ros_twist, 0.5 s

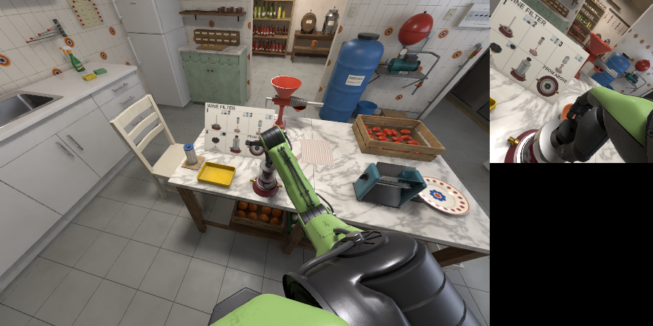R 549 -370 1023, -2 -3 -100, 74 -67 1, 46, tips 15 17 125, 24 78 125, 6 78 126, -10 40 63. Base. Camera 122 -35 1566, 61 -30 -74, -44 -90 0

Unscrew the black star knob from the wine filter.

twist: {linear: {x: -0.003, y: -0.001, z: 0.000}, angular: {x: 0.32, y: -0.45, z: -0.64}}
gripper: {position: 0.021}
thumb: {thumb_x: 0.002, thumb_y: 0.023, thumb_z: -0.005}
index: {index_x: -0.002, index_y: -0.013, index_z: -0.002}
middle: {middle_x: 0.000, middle_y: -0.013, middle_z: -0.003}
ring: {ring_x: 0.000, ring_y: 0.000, ring_z: -0.001}
cmd_vel: {linear: {x: 0.000, y: 0.000}, angular: {z: 0.000}}
